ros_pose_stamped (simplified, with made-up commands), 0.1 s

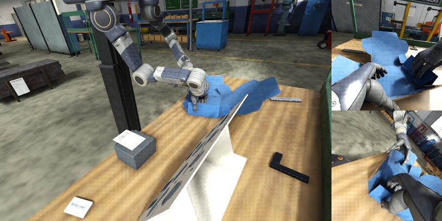R 454 -107 40, 0 -3 -100, -9 100 -3, 39, tips 15 30 124, 21 82 126, 4 85 125, -13 81 121, -27 82 109. L 417 79 58, 11 -69 -71, -99 -9 -7, 89, tips 15 10 124, 21 -96 126, 4 -92 125, -12 -93 121, -28 -92 108. Base. Camera 639 -867 521, -37 77 -53, 92 39 -8
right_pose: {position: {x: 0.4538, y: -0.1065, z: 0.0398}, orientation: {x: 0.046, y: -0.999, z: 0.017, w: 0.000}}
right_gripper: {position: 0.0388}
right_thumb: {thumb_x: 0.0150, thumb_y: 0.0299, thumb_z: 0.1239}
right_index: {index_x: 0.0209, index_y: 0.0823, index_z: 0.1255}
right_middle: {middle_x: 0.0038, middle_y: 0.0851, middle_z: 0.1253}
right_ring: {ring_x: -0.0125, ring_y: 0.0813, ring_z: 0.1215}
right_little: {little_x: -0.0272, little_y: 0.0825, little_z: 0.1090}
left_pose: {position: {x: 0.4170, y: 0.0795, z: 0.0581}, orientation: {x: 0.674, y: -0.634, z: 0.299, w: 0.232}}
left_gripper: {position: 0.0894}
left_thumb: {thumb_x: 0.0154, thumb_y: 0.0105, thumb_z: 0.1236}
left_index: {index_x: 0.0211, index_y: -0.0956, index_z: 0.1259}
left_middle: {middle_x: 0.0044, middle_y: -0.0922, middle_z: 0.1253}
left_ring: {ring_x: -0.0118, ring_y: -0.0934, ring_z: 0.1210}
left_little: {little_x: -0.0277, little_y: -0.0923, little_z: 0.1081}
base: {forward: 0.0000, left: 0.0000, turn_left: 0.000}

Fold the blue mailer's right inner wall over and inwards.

right_pose: {position: {x: 0.4533, y: -0.1010, z: 0.0398}, orientation: {x: 0.041, y: -0.999, z: 0.033, w: -0.002}}
right_gripper: {position: 0.0230}
right_thumb: {thumb_x: 0.0160, thumb_y: 0.0369, thumb_z: 0.1224}
right_index: {index_x: 0.0210, index_y: 0.0812, index_z: 0.1251}
right_middle: {middle_x: 0.0038, middle_y: 0.0836, middle_z: 0.1253}
right_ring: {ring_x: -0.0125, ring_y: 0.0807, ring_z: 0.1215}
right_little: {little_x: -0.0272, little_y: 0.0815, little_z: 0.1090}
left_pose: {position: {x: 0.4170, y: 0.0790, z: 0.0576}, orientation: {x: 0.674, y: -0.633, z: 0.300, w: 0.234}}
left_gripper: {position: 0.0874}
left_thumb: {thumb_x: 0.0147, thumb_y: 0.0080, thumb_z: 0.1244}
left_index: {index_x: 0.0210, index_y: -0.0956, index_z: 0.1259}
left_middle: {middle_x: 0.0044, middle_y: -0.0923, middle_z: 0.1253}
left_ring: {ring_x: -0.0124, ring_y: -0.0914, ring_z: 0.1214}
left_little: {little_x: -0.0272, little_y: -0.0917, little_z: 0.1084}
base: {forward: 0.0000, left: 0.0001, turn_left: 0.001}
